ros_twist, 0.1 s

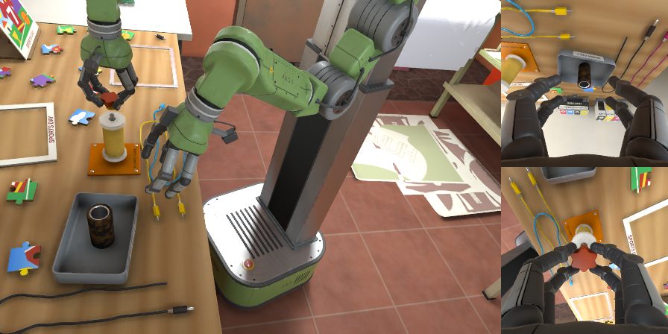R 563 -19 186, 0 0 -100, 84 -55 0, 19, tips 19 -18 145, 18 16 145, -18 15 144, -18 -15 145. L 550 229 194, 41 -11 -91, 26 97 0, 69, tips 19 43 146, 18 -42 146, -18 -42 146, -18 43 146. Base. Camera 738 692 706, -47 -55 -68, -85 50 18

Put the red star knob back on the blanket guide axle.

right_twist: {linear: {x: 0.007, y: -0.006, z: -0.098}, angular: {x: 0.00, y: 0.00, z: 0.00}}
right_gripper: {position: 0.004}
right_thumb: {thumb_x: 0.000, thumb_y: 0.000, thumb_z: 0.000}
right_index: {index_x: 0.000, index_y: 0.000, index_z: 0.000}
right_middle: {middle_x: 0.000, middle_y: 0.000, middle_z: 0.000}
right_ring: {ring_x: 0.000, ring_y: 0.000, ring_z: 0.000}
left_twist: {linear: {x: 0.000, y: 0.000, z: 0.000}, angular: {x: 0.00, y: 0.00, z: 0.00}}
left_gripper: {position: 0.069}
left_thumb: {thumb_x: 0.000, thumb_y: 0.000, thumb_z: 0.000}
left_index: {index_x: 0.000, index_y: 0.000, index_z: 0.000}
left_middle: {middle_x: 0.000, middle_y: 0.000, middle_z: 0.000}
left_ring: {ring_x: 0.000, ring_y: 0.000, ring_z: 0.000}
cmd_vel: {linear: {x: 0.000, y: 0.000}, angular: {z: 0.00}}
